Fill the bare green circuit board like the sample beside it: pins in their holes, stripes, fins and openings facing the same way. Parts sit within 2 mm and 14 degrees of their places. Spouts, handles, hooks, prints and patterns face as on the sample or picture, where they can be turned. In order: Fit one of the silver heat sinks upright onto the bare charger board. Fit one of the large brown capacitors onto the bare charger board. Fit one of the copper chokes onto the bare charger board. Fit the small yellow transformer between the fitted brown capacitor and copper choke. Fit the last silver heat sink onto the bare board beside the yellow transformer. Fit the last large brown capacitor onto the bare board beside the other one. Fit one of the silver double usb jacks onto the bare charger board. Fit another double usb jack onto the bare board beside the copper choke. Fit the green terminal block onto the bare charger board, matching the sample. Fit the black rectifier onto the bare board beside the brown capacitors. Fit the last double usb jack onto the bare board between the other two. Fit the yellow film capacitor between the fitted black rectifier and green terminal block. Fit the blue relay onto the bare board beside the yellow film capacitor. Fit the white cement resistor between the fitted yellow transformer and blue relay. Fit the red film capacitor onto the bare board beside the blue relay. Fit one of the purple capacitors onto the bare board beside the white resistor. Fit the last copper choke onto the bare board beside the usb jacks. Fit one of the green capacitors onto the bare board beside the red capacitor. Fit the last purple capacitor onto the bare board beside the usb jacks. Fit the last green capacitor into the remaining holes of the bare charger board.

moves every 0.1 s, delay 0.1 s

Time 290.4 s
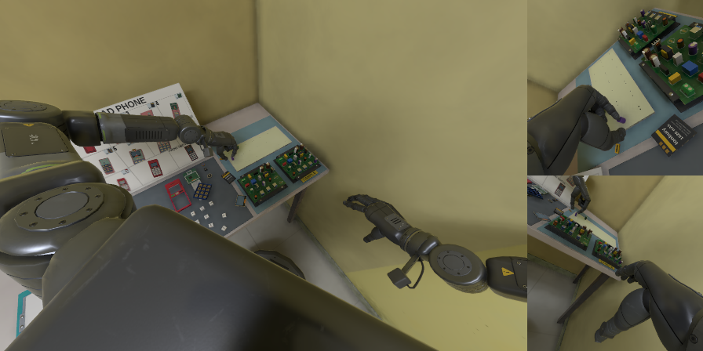C558 R568630291488595527463470588096t515488623i521606624m504606625r487607622l472604602e628532231 L462646365501600501417502444009t515470624i515438625m506457571r490459563l478461557e387559312 E526557

hold
hold
hold
hold
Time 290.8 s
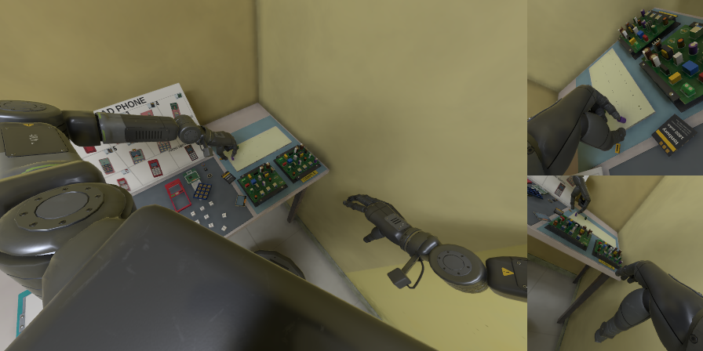C558 R568630291488595527463470588096t515488623i521606624m504606625r487607622l472604602e628532231 L462645365501600501417502444009t515470624i516437625m506457571r490459563l478461557e387559312 E526557

hold
hold
hold
hold
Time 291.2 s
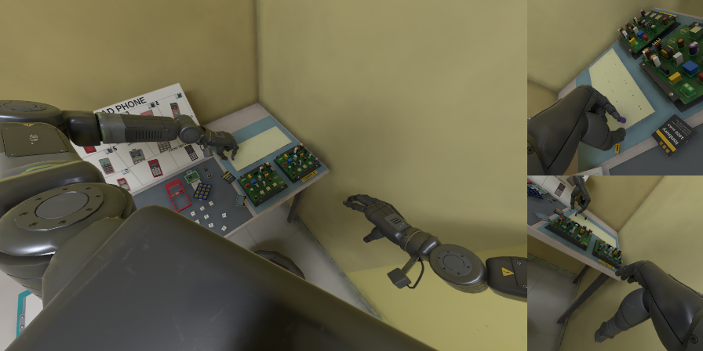C558 R568630291488595527463470588096t515488623i521606624m504606625r487607622l472604602e628532231 L462645365501600501417502444009t515470624i516438626m506457571r490459563l478461557e387559312 E526557

hold
Li501508497
hold
L500505498
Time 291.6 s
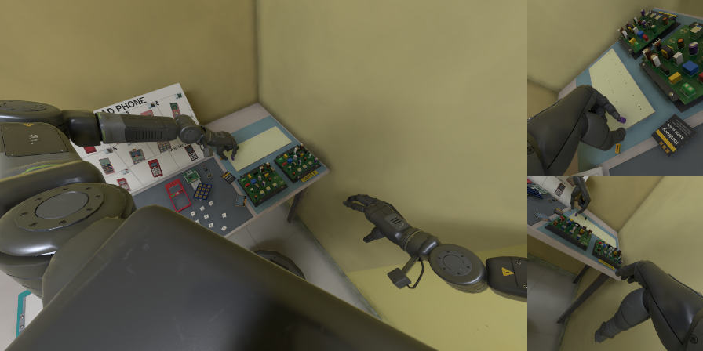C558 R568630291488595527463470588096t515488623i521606624m504606625r487607622l472604602e628532231 L462645365501600501417502444009t515470624i516437625m506457571r490459563l478461557e387559312 E526557

L504506501
L505507502
L504508500e506501507
L501508499i500501501
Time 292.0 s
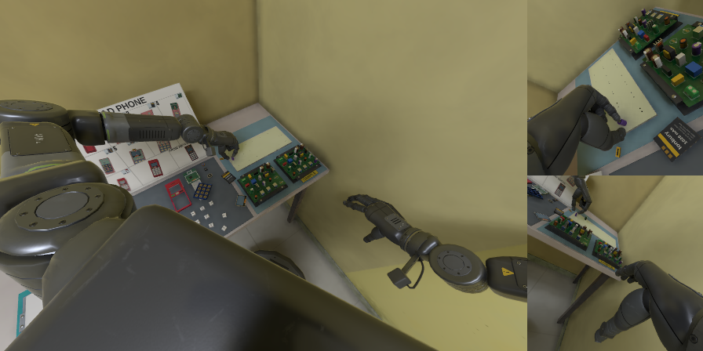C558 R568630291488595527463470588096t515488623i521606624m504606625r487607622l472604602e628532231 L464646367501600501417501444005t515470624i517445622m506457571r490459563l478461557e389559314 E526557

L499509497i500497502
L498509497i499494503
Li499492503
Li499490504
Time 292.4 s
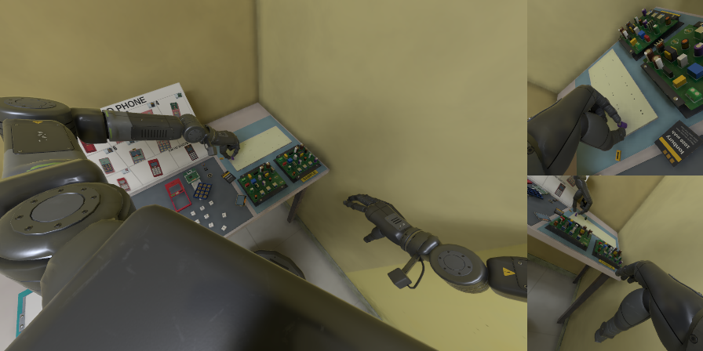C558 R568629291488595528463470588096t515488623i521606624m504606625r487607622l472604602e628532231 L465646367501600501417502444004t515470624i517447622m506457571r490459563l478461557e389559315 E526557

Li498488504
Li498486504
Li498485504
Li498484504
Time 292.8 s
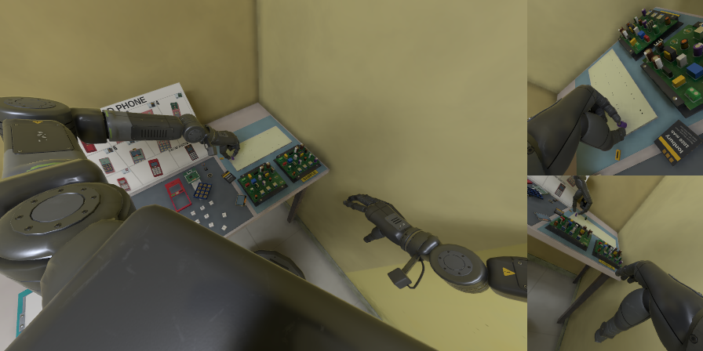C558 R568629291488595528463470588096t515488623i521606624m504606625r487607622l472604602e628532232 L464646367501600501417501444004t515470624i517446623m506457571r490459563l478461557e390559315 E526557

Li498483504
Li498486503
Li500502500m500500501r500500501l501500501
L500499499i500508499m500500502r500500502l501500502
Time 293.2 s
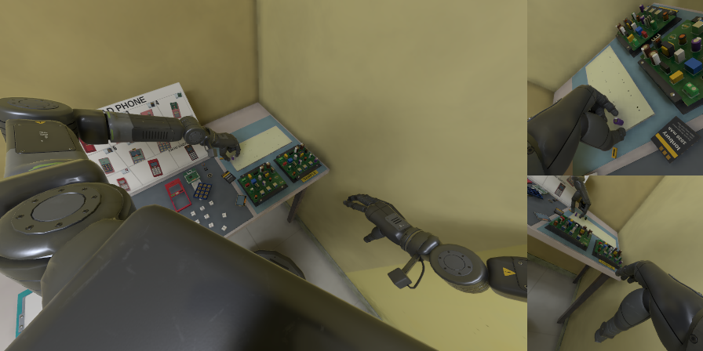C558 R568629290488595527463470588096t515488623i521606624m504606625r487607622l472604602e628532231 L464649366500600500417500444013t515470624i515428627m506457571r490459563l478461557e390559315 E526557

L499498498i500508498m500500502
L498498497m500500502r500500502
L498499497t500499500l500500501
L498499498
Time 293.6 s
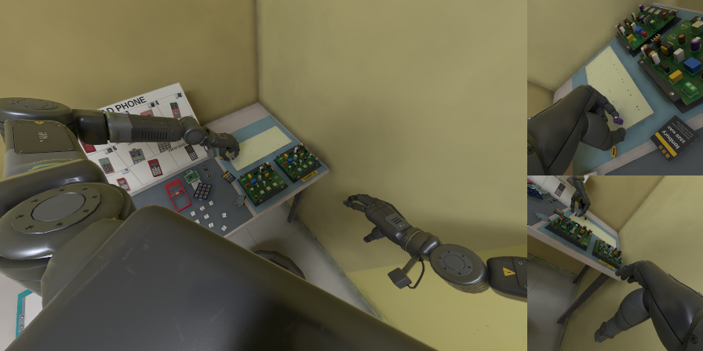C558 R568629291488595527463470588096t515488623i521606624m504606625r487607622l472604602e628532231 L463648366500600500417500444010t515471624i515435626m507457573r490459566l479461559e389559314 E526557

L497499498i500502500
L497499497i501504499
L497499497i501505499
Li501506499
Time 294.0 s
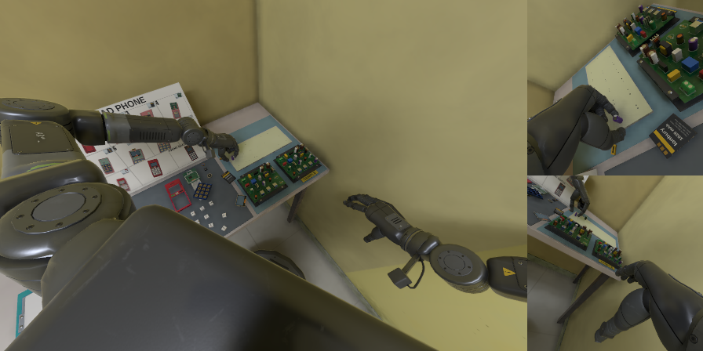C558 R568629290488595527463470588096t515488623i521606624m504606625r487607622l472604602e628532231 L462648365500600500417500444010t515470624i515432626m507457574r490459566l479461559e389559313 E526557

Li501508499
Li501509498
Li501510498
Li501511498
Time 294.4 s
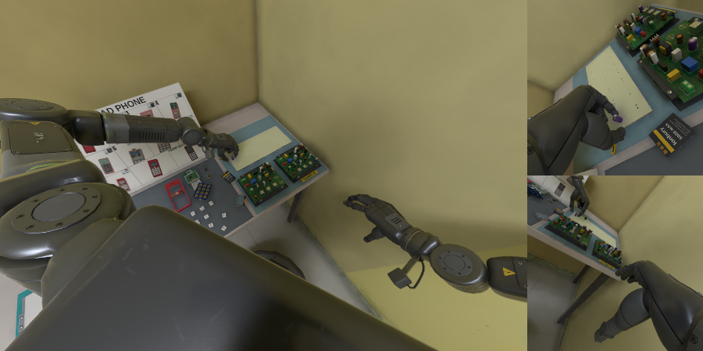C558 R568629290488595527463470588096t515488623i521606624m504606625r487607622l472604602e628532231 L462648365500600500417500444011t515470624i515432626m507457574r490459566l479461559e388559313 E526557

L498499498i501511497
L497498497i502512497
L496497497i502513497
L496497497
L496496496i502515496
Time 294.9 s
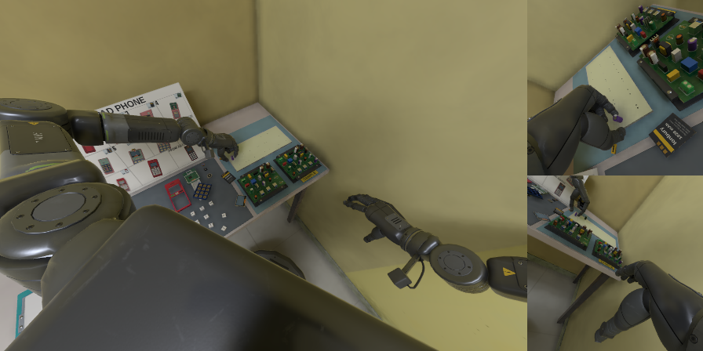C558 R568629290488595527463470588096t515488623i521606624m504606625r487607622l472604602e628532230 L462648365500600500417500444011t515470624i515432626m507457574r490459566l479461559e388559313 E526557

L496496496i502517495
Li503517495
Li503517495
Li503517495
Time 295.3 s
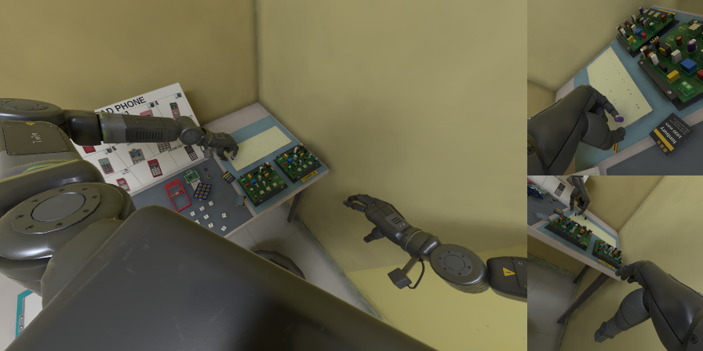C558 R568629290488595527463470588096t515488623i521606624m504606625r487607622l472604602e628532231 L462647365501600500417501444010t515470624i515434626m507457574r490459566l479461559e387558312 E526557

hold
Li502518495
hold
Li503518495
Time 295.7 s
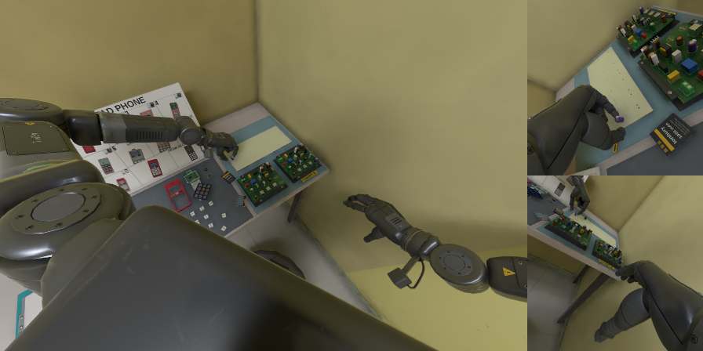C558 R568629290488595527463470588096t515488623i521606624m504606625r487607622l472604602e628532230 L462647365501600500417501444009t515470624i515434626m507457574r490459566l479461559e387558312 E526557

hold
Li503518494
Li503519494
hold
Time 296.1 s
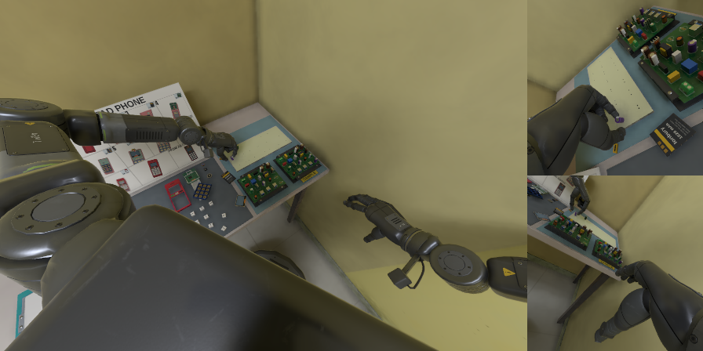C558 R568629290488595527463470588096t515488623i521606624m504606625r487607622l472604602e628532230 L462647365501600500417501444009t515470624i515435626m507457574r490459566l479461559e387558312 E526557

hold
hold
hold
Li503519493
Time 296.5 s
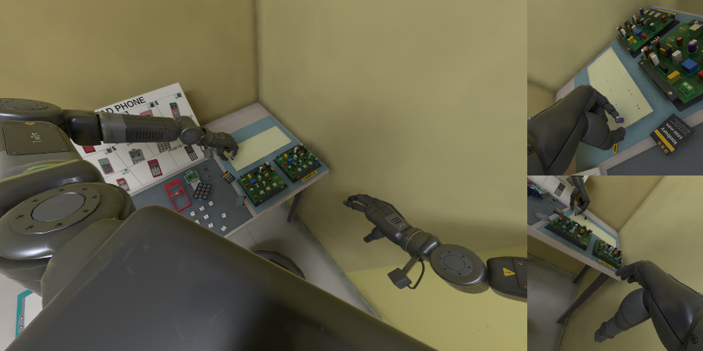C558 R568629290488595527463470588096t515488623i521606624m504606625r487607622l472604602e628532230 L462647365501600501417501444009t515470624i515436626m507457574r490459566l479461559e387558312 E526557

hold
Li503520493
hold
hold
hold
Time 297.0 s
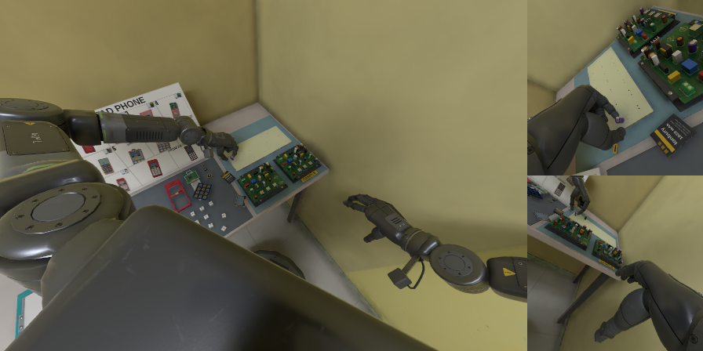C558 R568629290488595527463470588096t515488623i521606624m504606625r487607622l472604602e628532230 L462647365501600501417501444008t515470624i515436625m507457574r490459566l479461559e387558312 E526557

hold
hold
hold
hold
hold
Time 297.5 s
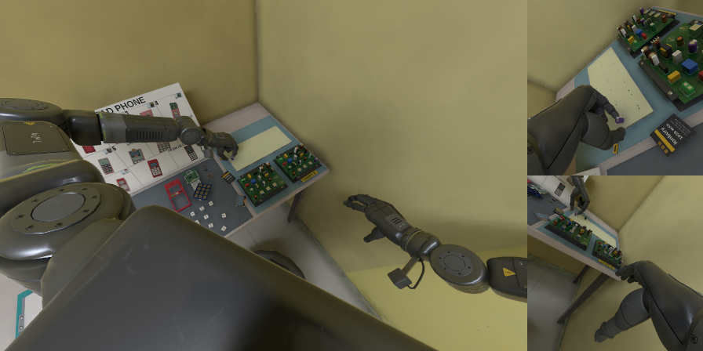C558 R568629290488595527463470588096t515488623i521606624m504606625r487607622l472604602e628532230 L462647365501600501417501444008t515470624i515436625m507457574r490459566l479461559e387558312 E526557

hold
Li503520493
hold
hold
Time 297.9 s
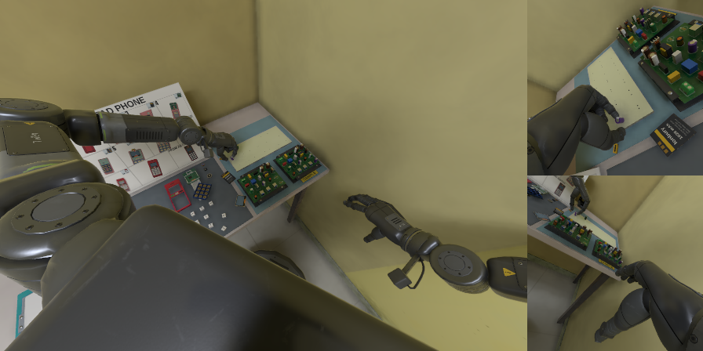C558 R568629290488595527463470588096t515488623i521606624m504606625r487607622l472604602e628532230 L462647365501600501417501444008t515470624i515436625m507457574r490459566l479461559e387558312 E526557

hold
hold
hold
hold
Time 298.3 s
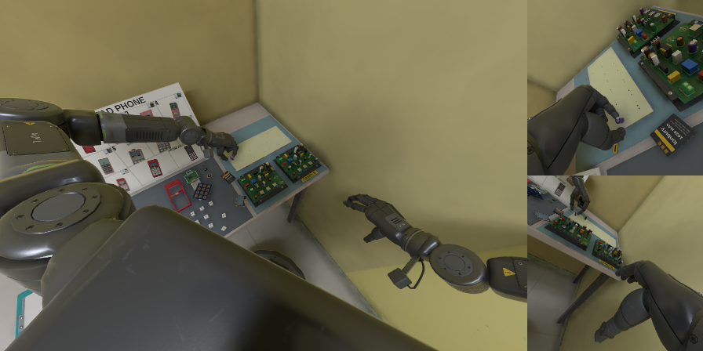C558 R568629290488595527463470588096t515488623i521606624m504606625r487607622l472604602e628532230 L462647365501600501417501444008t515470624i515437625m507457574r490459566l479461559e387558312 E526557

hold
hold
hold
hold
hold
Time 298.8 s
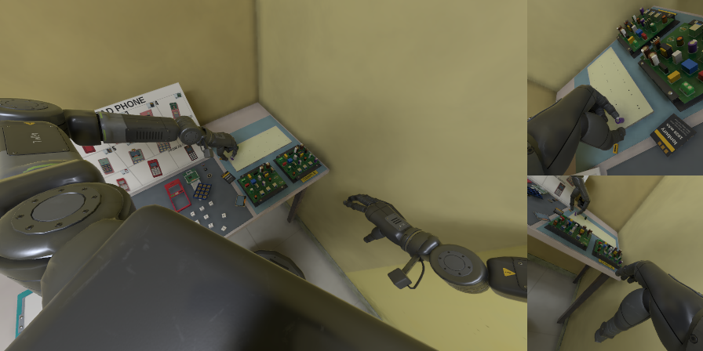C558 R568629290488595527463470588096t515488623i521606624m504606625r487607622l472604602e628532230 L462646365501600501417501444008t515470624i515437625m507457574r490459566l479461559e387558312 E526557

hold
hold
hold
hold
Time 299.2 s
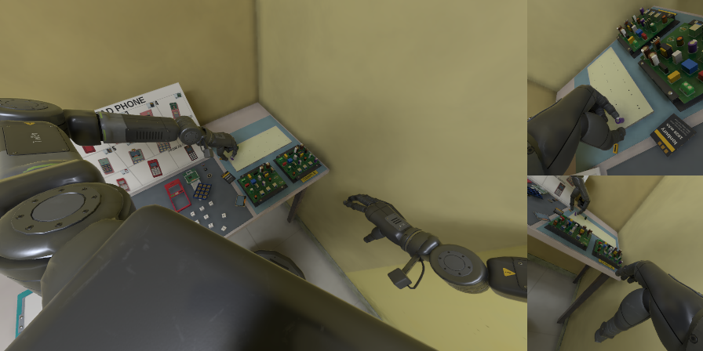C558 R568629290488595527463470588096t515488623i521606624m504606625r487607622l472604602e628532230 L462646365501600501417501444008t515470624i515437625m507457574r490459566l479461559e387558312 E526557

hold
hold
hold
hold
hold
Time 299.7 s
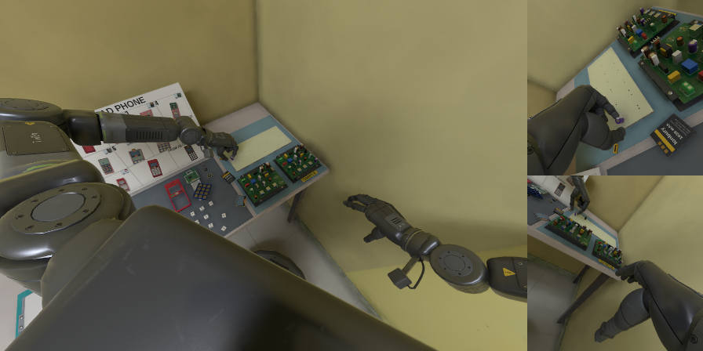C558 R568629290488595527463470588096t515488623i521606624m504606625r487607622l472604602e628532230 L462646365501600501417501444008t515470624i515437625m507457574r490459566l479461559e387558312 E526557

hold
hold
hold
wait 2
Li503518494
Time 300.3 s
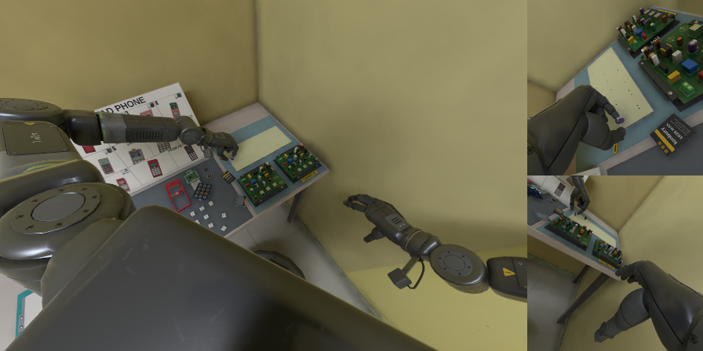C558 R568629290488595527463470588096t515488623i521606624m504606625r487607622l472604602e628532230 L462646365501600501417501444008t515470624i515437625m507457574r490459566l479461559e387558312 E526557

hold
hold
hold
hold
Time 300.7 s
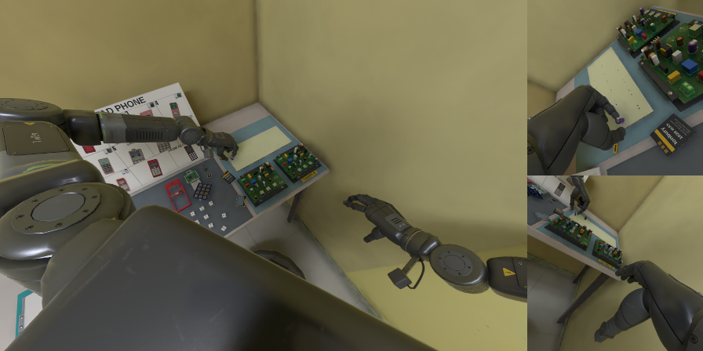C558 R568629290488595527463470588096t515488623i521606624m504606625r487607622l472604602e628532230 L462646365501600501417501444008t515470624i515437625m507457574r490459566l479461559e387558312 E526557

hold
hold
Li503517494
hold
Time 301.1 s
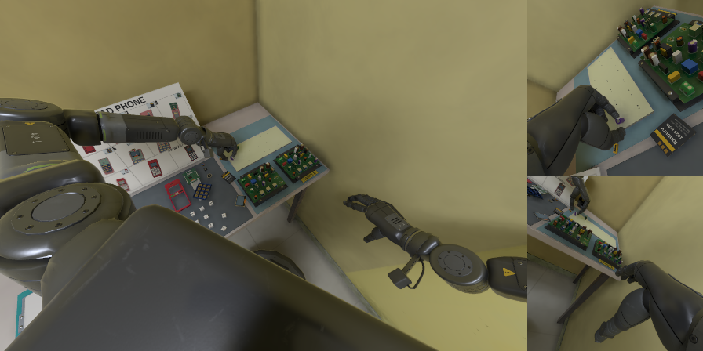C558 R568629290488595527463470588096t515488623i521606624m504606625r487607622l472604602e628532230 L462646365501600501417501444008t515470624i515438625m507457574r490459566l479461559e387558312 E526557

hold
hold
hold
hold
Li503516494
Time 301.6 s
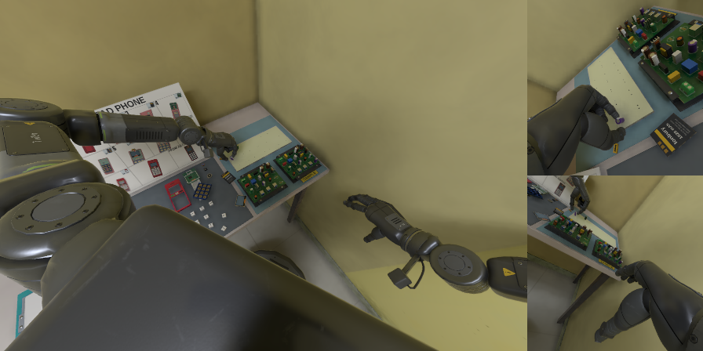C558 R568629290488595527463470588096t515488623i521606624m504606625r487607622l472604602e628532230 L462646365501600501417501444008t515470624i515438625m507457574r490459566l479461559e387558312 E526557

hold
Li503516495
hold
Li502515495
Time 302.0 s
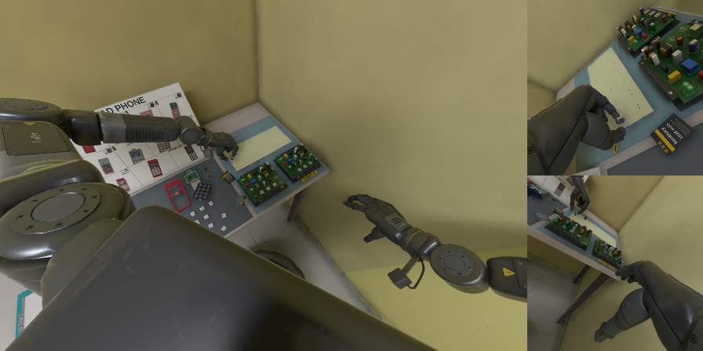C558 R568629290488595527463470588096t515488623i521606624m504606625r487607622l472604602e628532230 L462646365501600501417501444008t515470624i516438625m507457574r490459566l479461559e387558312 E526557

hold
hold
hold
L496501496
Li502515495
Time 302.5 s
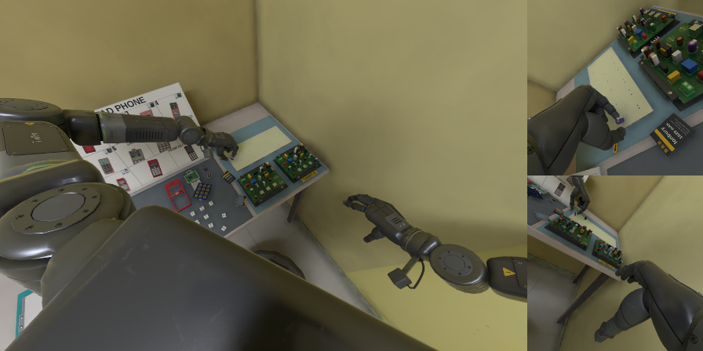C558 R568629290488595527463470588096t515488623i521606624m504606625r487607622l472604602e628532230 L462646365501600501417501444008t515470624i515438625m507457574r490459566l479461559e387558312 E526557

hold
Li502514495
hold
hold
hold
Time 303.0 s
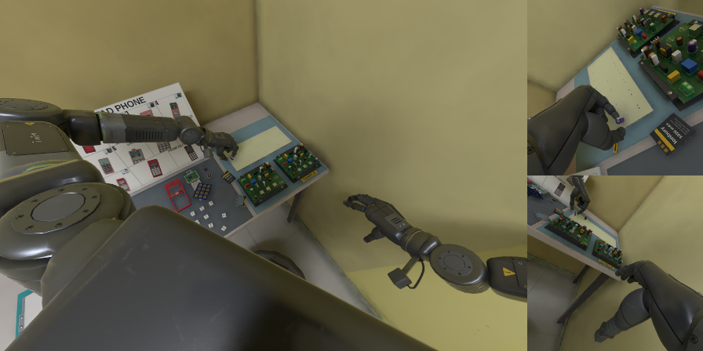C558 R568629290488595527463470588096t515488623i521606624m504606625r487607622l472604602e628532230 L462646365501600501417501444008t515470624i515437625m507457574r490459566l479461559e387558312 E526557

L498501497t500503500i502510496
L500502499
L501501500i502509496
L502501499i501507497
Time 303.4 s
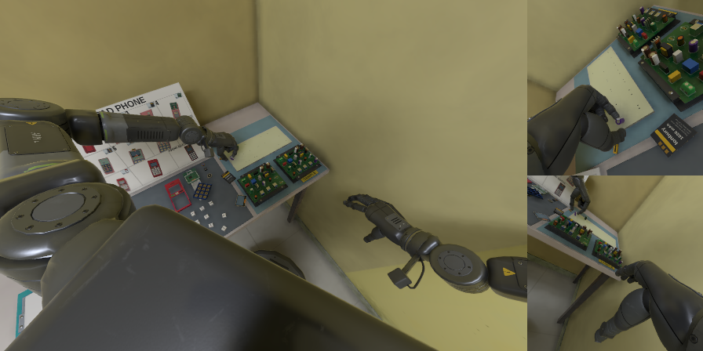C558 R568629290488595527463470588096t515488623i521606624m504606625r487607622l472604602e628532231 L462647365500600500417500444009t515472624i516440624m507457574r490459566l479461559e388558313 E526557

L501500499i501505498
L500500499i500503499
Li500501500
Li500500501
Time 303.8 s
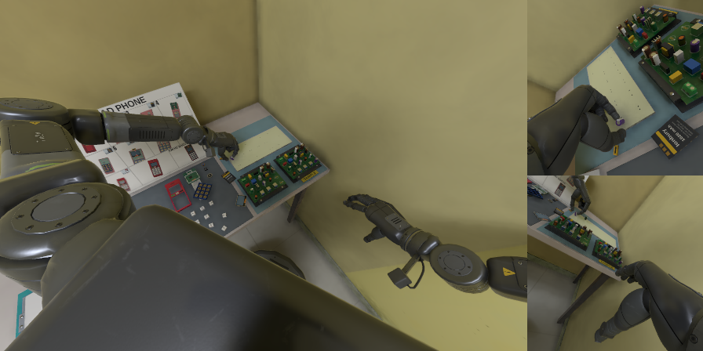C558 R568629290488595527463470588096t515488623i521606624m504606625r487607622l472604602e628532231 L463647366500600500417500444009t515472624i516440623m507457574r490459566l479461559e389559313 E526557

Li500499501
Li500498501
Li500498501
Li499497501
Li499497501
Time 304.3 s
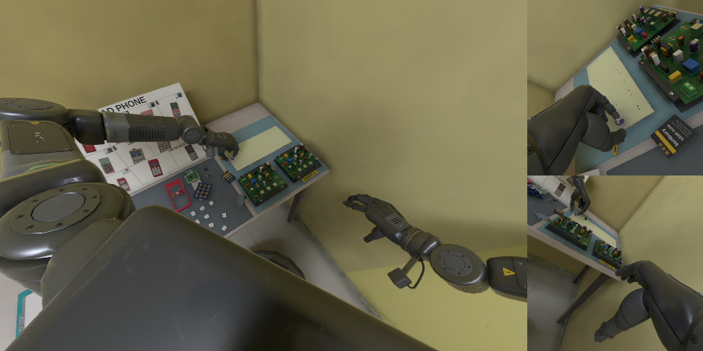C558 R568629291488595527463470588096t515488623i521606624m504606625r487607622l472604602e628532231 L463647366500600500417500444010t515472624i516438625m507457574r490459566l479461559e389559313 E526557

Li499497500
hold
Li500498500
L501499500501500499500t500498500i500502500
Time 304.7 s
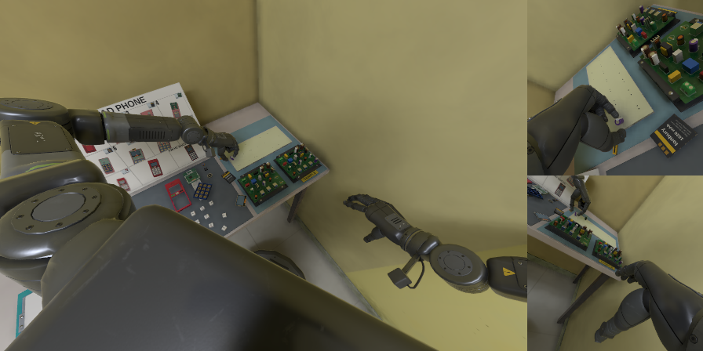C558 R568629290488595527463470588096t515488623i521606624m504606625r487607622l472604602e628532231 L463647365500600500417500444012t515472624i515435625m507457574r490459566l479461559e389559313 E526557

L500499499504500495500t499496500i500504500
L499499499506500491500i500504500
L499499499506500491500t500497500i501504500
L500499499505500493500t500497500i500504500
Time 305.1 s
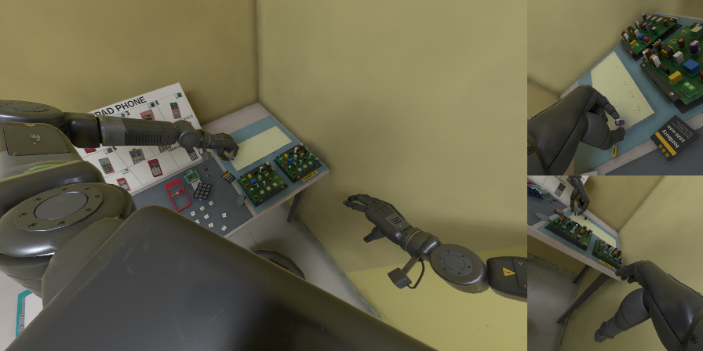C558 R568629291488595527463470588096t515488623i521606624m504606625r487607622l472604602e628532231 L463647366509599506418511444007t515469624i515438625m507457574r490459566l479461559e387559312 E526557

L501499498504500495500t500497500i500504500
L500500499503500495500t500497500i500505500
L501500499503500495500t500497501i500500499
L501500499503500495500t501498500i501504499
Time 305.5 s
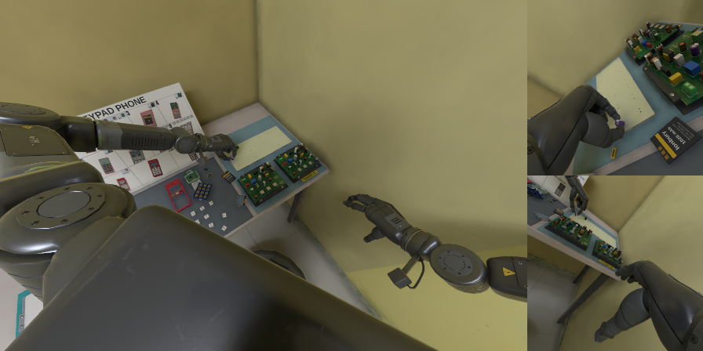C558 R568629291488595527463470588096t515488623i521606624m504606625r487607622l472604602e628532231 L463647366517598512419521445003t515467624i516441626m507457574r490459566l479461559e386559310 E526557

L500500499503501495500t501491497i501510497m500500498r500500498l500500498
Re500500500 L501500499503501495500t502485494i503516494m500500497r500500497l501500497e492522483
L500500499502501495500t502483494i503516494m500500497r500500497e492525480
Re501498503 L500500500502501494500t503483494m500500497r500500497l501499497e494524480
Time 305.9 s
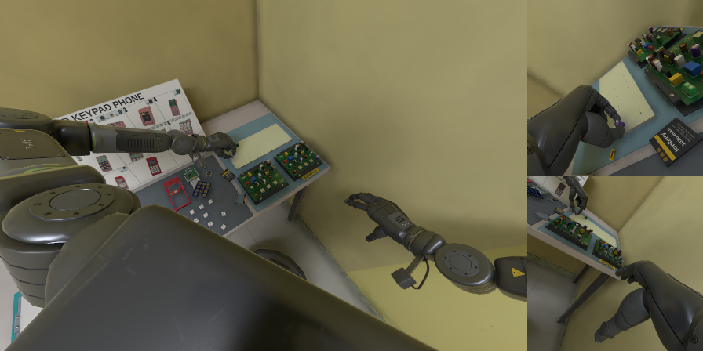C558 R568626290488595528463470588096t515488623i521606624m504606625r487607622l472604602e628529230 L463644365522596517421528446000t514466624i516444625m507457572r490459564l479461557e384559307 E526557

L499498499503502494500m500500497r500500497e496521480
L499501501503501494500i502516494m500500497r500500497l500500498
L498503501504500494500t503482493m500500497r500500497l500500498
L497501499503499496500
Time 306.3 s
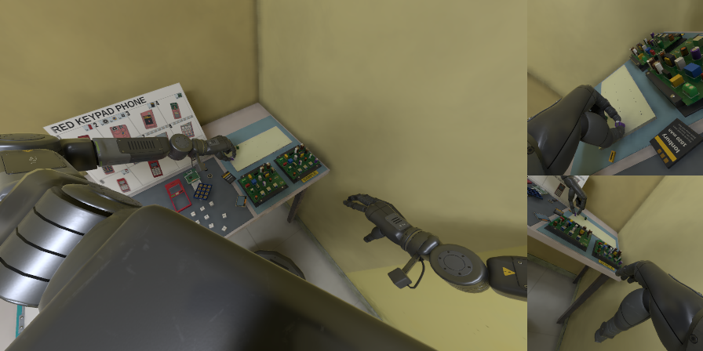C558 R568629290488596527463470588096t515488623i521606624m504606625r487607622l472604602e628531231 L464648365528594519422534447000t515466624i516445625m507456568r490459560l479460554e383568301 E526557

Lt503483494m500500497r500499497l500499498
hold
Lt503487496i503514495m500500497l500499498
L500500501501501499500t503485495i503516494m500499498r499499499l500499499
